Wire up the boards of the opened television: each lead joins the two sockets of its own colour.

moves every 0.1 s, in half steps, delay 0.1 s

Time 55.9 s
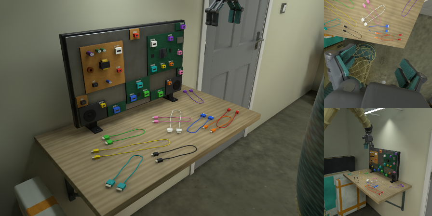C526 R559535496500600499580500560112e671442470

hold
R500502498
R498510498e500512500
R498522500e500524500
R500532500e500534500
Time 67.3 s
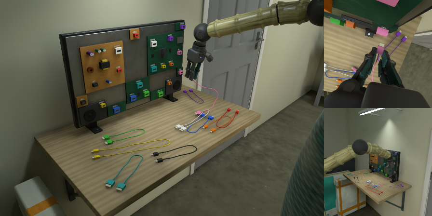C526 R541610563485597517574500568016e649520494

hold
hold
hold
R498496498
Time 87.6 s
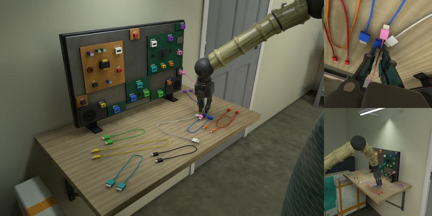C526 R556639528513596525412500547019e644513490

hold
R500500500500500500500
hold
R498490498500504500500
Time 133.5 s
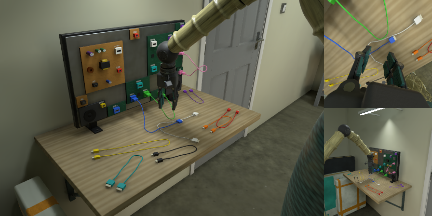C526 R511620497504600508594499467047e589489442

R557544517506582499500e459508462
R522540526506564499500e453526486
R489540529504542498500
R482540521502520498500
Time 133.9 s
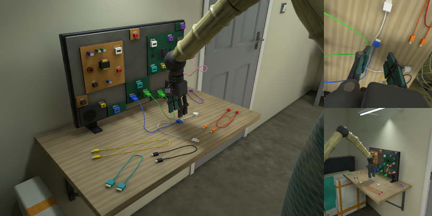C526 R520629501510599508563500423047e581490434

R493536507
R502520500
R502506500502500500500
hold
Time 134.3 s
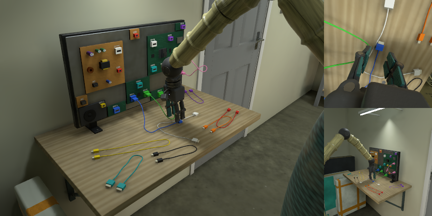C526 R518636503511599508559500419047e575496436

R498500498500500500500
hold
hold
R494506495493500507466
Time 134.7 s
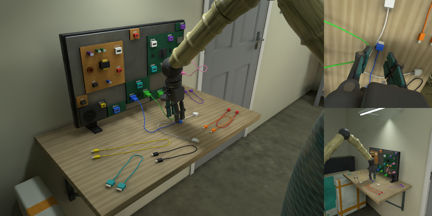C526 R518636502511599508559500419047e575496436

R489516491489500515500
R489522491489500515500
R487524489491498511500
R491520493495498508500
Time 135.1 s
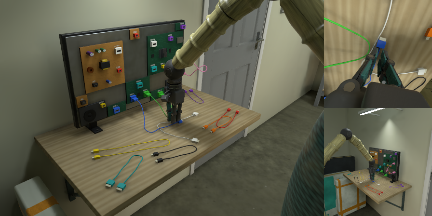C526 R516639501502600501559500419013e579496442

R496518498
R500516500
R500512500
hold
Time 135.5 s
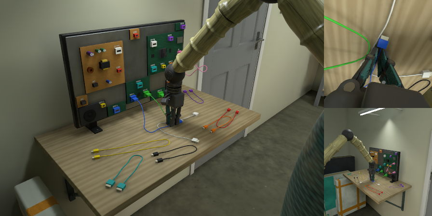C526 R515644500500600500559500420013e580498446

R500500498500500500526
hold
hold
hold
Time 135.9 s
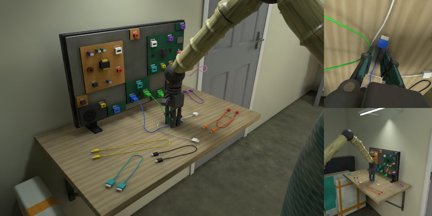C526 R515644500500600500559500420039e580498446

R500500500500500498500
R506498505505500494500
R511494509509500489500
R513492509511500485500
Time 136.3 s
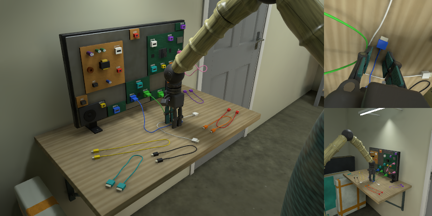C526 R516643501503600502559500419039e578499445

R513492509511500487500
R508496505507500493500
R504498502502500496500
hold
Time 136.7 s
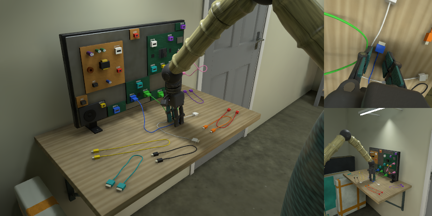C526 R518642502511599508559500419039e573499438

hold
hold
hold
R500504502500504500493
R500506502502508500500
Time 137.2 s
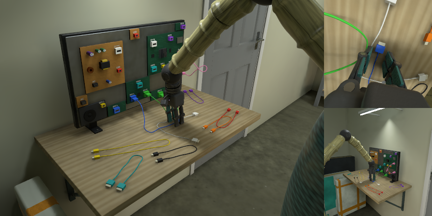C526 R518642502511599508559500420039e572499437

R500506502
R500502500
hold
R500502500500500500468
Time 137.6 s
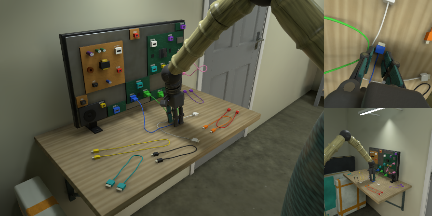C526 R518643503511599508556500417032e571500437

hold
hold
hold
hold
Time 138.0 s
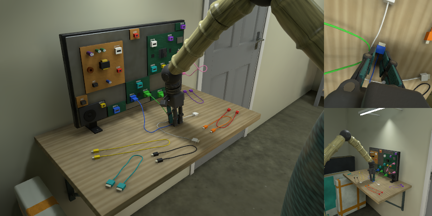C526 R518643503511599508556500417022e571500437

hold
R498476498e514486497
R497448494
R485420487
R469408483e521464472
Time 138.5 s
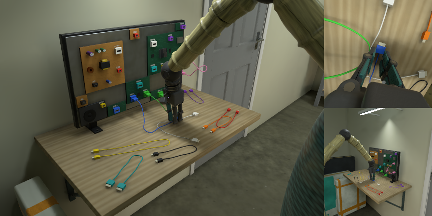C526 R518638502511599508557500417022e573497435

R451404484e529470492
R439406485498492500500e524480498
R429412482498464502500e522484500
R420424473498438504500e523488512
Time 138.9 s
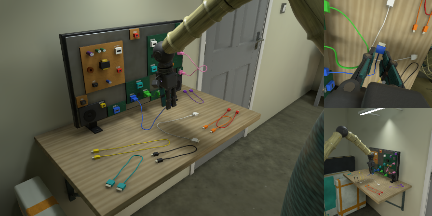C526 R508617499511599508559500419022e578490431

R415444466499422506500e518496520
R413470464501414506500e510508525
R415498461504414504500e499518530
R421520459506414503500
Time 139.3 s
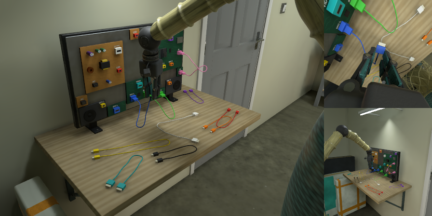C526 R490604492502599512593502463022e582489435

R429544464508414503500
R438564469510414503500
R457584486512418501500e486546549
R474594502512424501500
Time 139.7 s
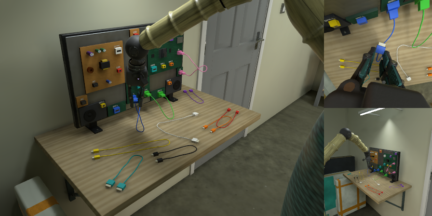C526 R474612484492598515596504527022e578496442

R476580518510442501500
R471552530508464501500
R471524532504482500500
R476508526
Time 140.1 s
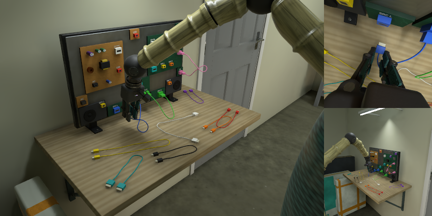C526 R467628488485597517575500566022e575507452

R486502517
hold
hold
hold
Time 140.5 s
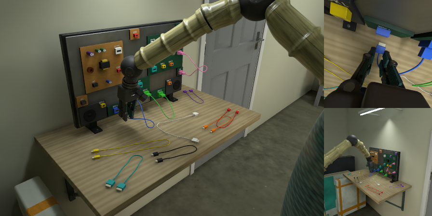C526 R464630492484597517573500568022e573511454

hold
R492494501
R486488501500498500500
R486490501
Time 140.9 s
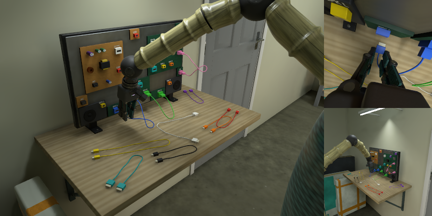C526 R463629492484597517573500568022e573511454

R490496503
R492498503
R494500503
R496500504
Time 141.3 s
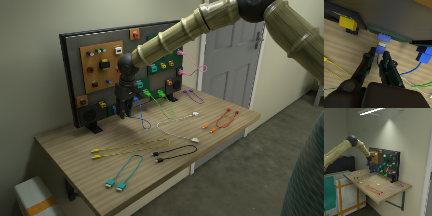C526 R461628492484597517573500569022e572513454

R495500506
R493500507
R491498509
R489498511
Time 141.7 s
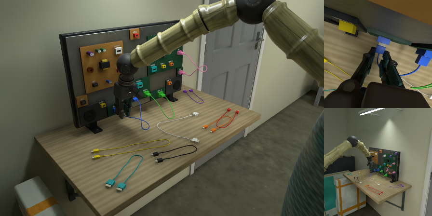C526 R460628493484597517573500569022e571514455

R484500517
R482500519
R482500521
R484500517
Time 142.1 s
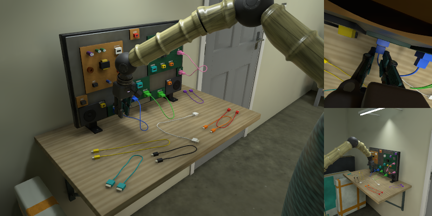C526 R459628495485598516573500568022e570517456

R487500515
R493500509
R498502504e508492501
R502500498
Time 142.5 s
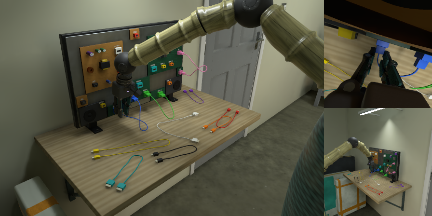C526 R458628495485598516573500568022e570517456

R504500496
hold
hold
R502500498
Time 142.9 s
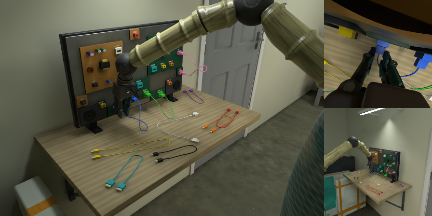C526 R458628495484597517573500568022e571515456

R500500500500500500511
hold
hold
hold
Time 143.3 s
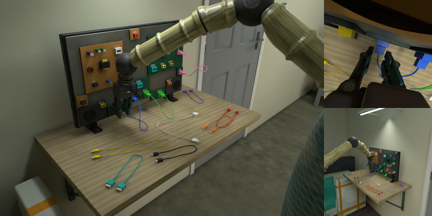C526 R459628495484597517573500568033e571516456

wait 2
R513478485
R530458473
R555452471
R578462481500498498507
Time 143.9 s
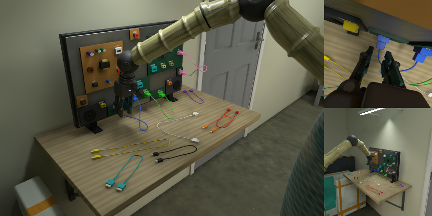C526 R462624492484597517573500569033e574510454

R598480508500488496500e579448519
R612496532501478494500e591466544
R619506544501464490500e597482559
R616508546501454486500e601496567
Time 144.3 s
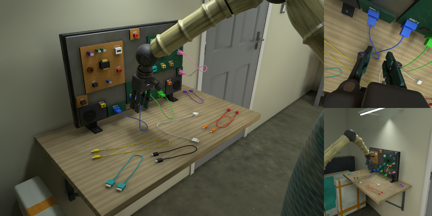C526 R482618492484597517566498575040e590498457

R612508546501448484500e602506569
R614508548501442484500e606514569
R614510550501438484500e611522568
R614510550501436486500
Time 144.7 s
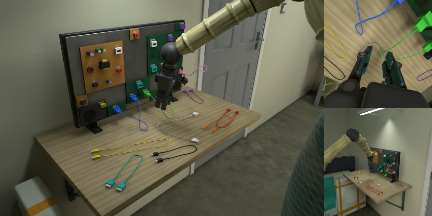C526 R507620502488598513532492594040e613499471

R612510550499434486500
R612510550499434486500
R612512552499434486500e610542548
R612514552497436488500e611548544
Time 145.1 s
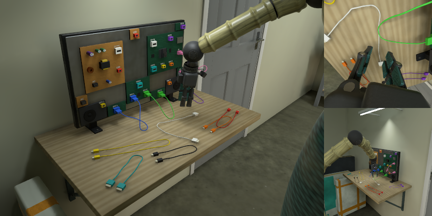C526 R532622513492599508482491598040e639505483

R612514552497440490500e607548535
R612514550497442490500e604544525
R610512548497446492500e599544519
R608514548497454494500e595540510
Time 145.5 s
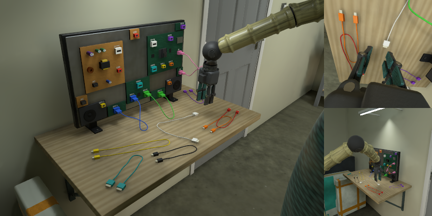C526 R557625524497600503439496579040e663515491

R610518550499466494500e592538504
R604520547498480496500e584536499
R585522539500492498500e568530498
R564526530500498498500e548526500
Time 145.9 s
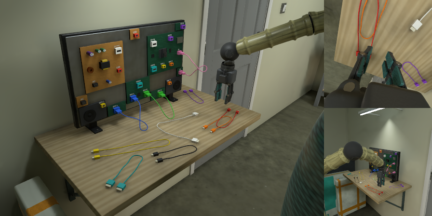C526 R581629534499600500420499560040e684524492

R537532517
R515534507
R502522502
hold
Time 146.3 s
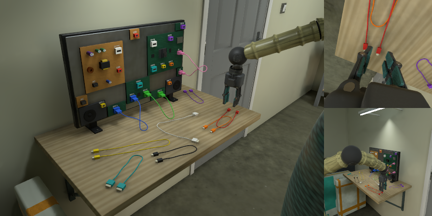C526 R591636539500600499419500559040e691529492

hold
hold
hold
hold
R498498498
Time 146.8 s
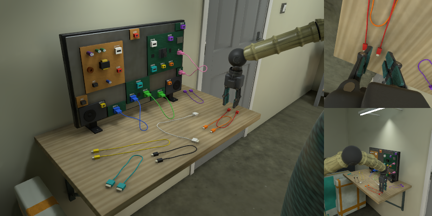C526 R591637539500600500419500559040e690529493

hold
hold
hold
R502512502500500500482
R504524504
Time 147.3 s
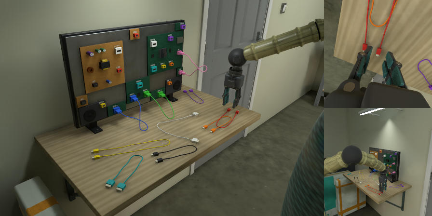C526 R591636539500600500419500559040e690529493

R502528504
R500526500
R500520498
R500514498
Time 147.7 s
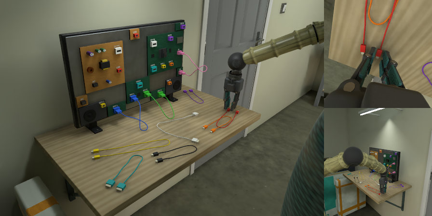C526 R591642540500600500419500559022e689531494

R498508500
hold
R500504500502500500478
hold
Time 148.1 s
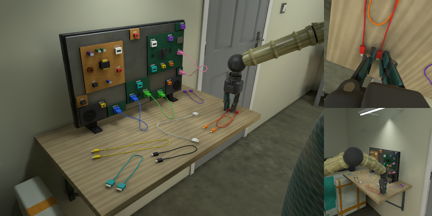C526 R591644539500600500419500559022e688531494

hold
R498504500
R498504500500500500500
hold
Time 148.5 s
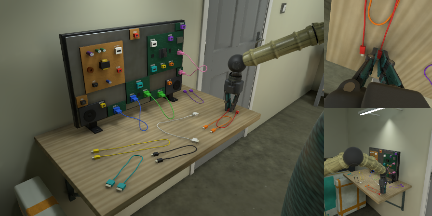C526 R591644539500600500419500559012e689531494

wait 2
R493484493
R485460487500496500500e503490494
R469440485500486500500
R451432486500476500500
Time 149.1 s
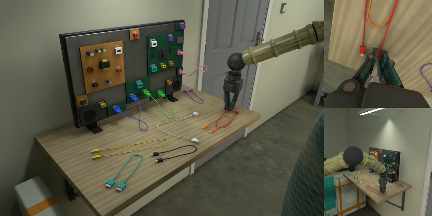C526 R589640538500600500418500558012e689530494

R425432485500460498500
R405434480500444498500e435480506
R389442464500430500500e425488510
R380450449500418500500e417492511
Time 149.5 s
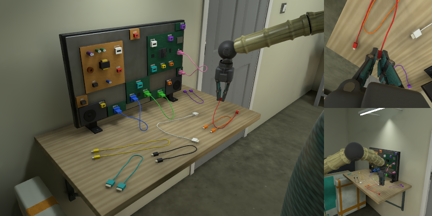C526 R574625535501600500405501531012e679524494

R382464430500408500500e417494509
R387474410500402502500e423496505
R405484395500404502500e435500504
R423494387500410502500e446504503
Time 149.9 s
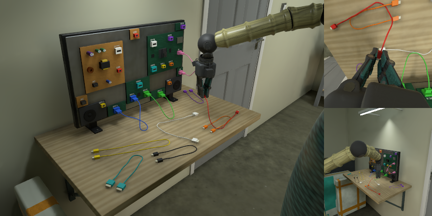C526 R548617520501600500407501464012e660522495

R438510384500418500500e449506504
R448524383500426500500e448508503
R457538396498442500500e449510504
R465550415498458502500e449518506
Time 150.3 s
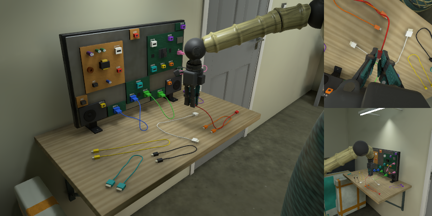C526 R533618495500600501447501415012e648523496

R467560443498472502500e451524508
R467564469500482502500e451528508
R471564487500490500500e457530508
R478558498e465528509
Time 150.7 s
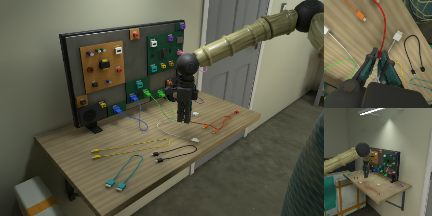C526 R525630482500600500469500405012e636527497

R484546505
R489538507
R493528507
R495518506
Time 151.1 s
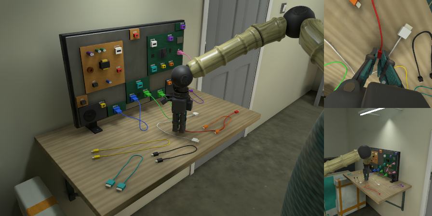C526 R521641482500600500470500404012e629533499

R498508504
hold
hold
R500502500500500500513
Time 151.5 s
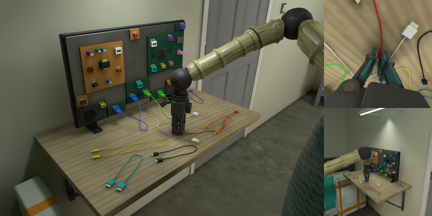C526 R521644483500600500470500404012e628534499

hold
hold
hold
R500488500
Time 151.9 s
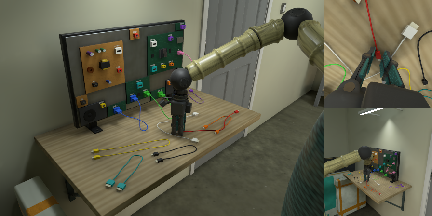C526 R521644483500600500470500404025e628534499

R502460500500504502500
R520442502500524502500e537470493
R548444502498558502500e557462491
R566458506496580502515e567458488
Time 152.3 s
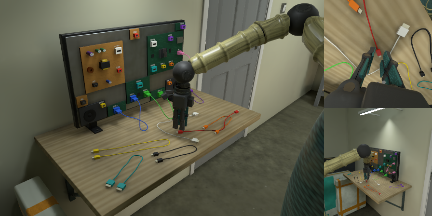C526 R524635484499600500457499410025e632530498

R568474508496588500500e567460486
R566484506496590500500e562464485
R566490506494592499500e560466483
R566492506494592499500e558466481
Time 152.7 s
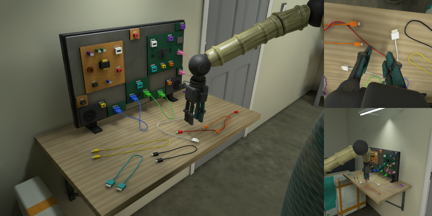C526 R539630485498600498410497456040e647521495

R566494508494590497500e556468479
R568494508494590497500e556468477
R572496506494590497500e560468475
R570502506494582497500e556474477
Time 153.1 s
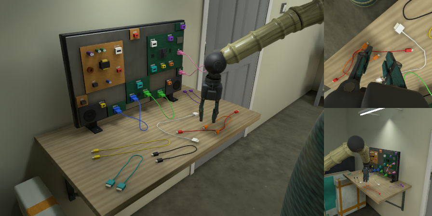C526 R554628487496600496403497524040e660514490

R566514506494570497500e550484482
R548526504496548498500e529494490
R524534502498520498500e502502502
R506530501500504498500e489506507
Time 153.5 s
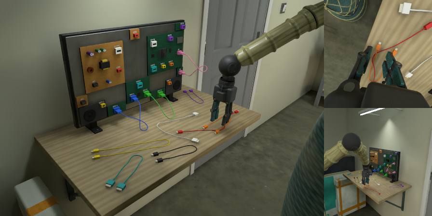C526 R566632488495600494423500564040e671511486

hold
hold
hold
R498500500
